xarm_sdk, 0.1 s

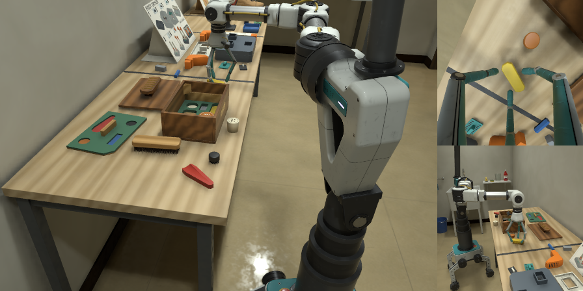R 238 -799 38, 0 0 -100, 98 -18 0, 62, tips 0 -37 199, 32 19 199, -32 19 199. Base. Camera 399 601 633, -10 -83 -55, -99 11 2
arm.set_servo_cartesian([238.5, -798.7, 38.1, -179.8, -0.1, 79.6])
arm.set_gripper_position(301)
arm.move_thumb(0.0, -37.3, 199.2)
arm.move_index(32.3, 18.6, 198.9)
arm.move_middle(-32.3, 18.9, 199.1)
base.move(0.0, 0.0, 0.0)

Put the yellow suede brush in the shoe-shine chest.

arm.set_servo_cartesian([238.5, -798.6, 31.6, -179.8, -0.1, 79.6])
arm.set_gripper_position(303)
arm.move_thumb(0.0, -37.5, 199.2)
arm.move_index(31.7, 18.1, 198.9)
arm.move_middle(-32.6, 19.1, 199.2)
